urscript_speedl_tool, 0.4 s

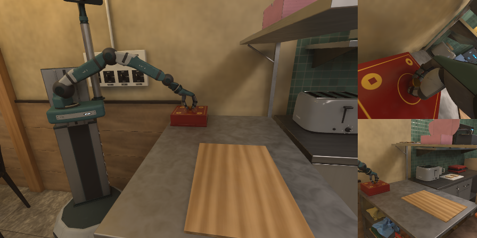R 64 330 1208, 14 99 3, 98 -15 9, 21, tips 15 25 124, 22 61 125, 4 62 125. Base. Camera 431, -1 32 95, 100 4 0

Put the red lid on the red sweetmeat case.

speedl(in_tool([0.000, -0.002, -0.001, 0.00, 0.01, -0.01]), a=5)
rq_move(149)
set_thumb([0.001, -0.059, 0.008])
set_index([0.003, 0.048, 0.006])
set_middle([-0.001, 0.047, 0.006])
set_base([0.000, 0.000, 0.000])
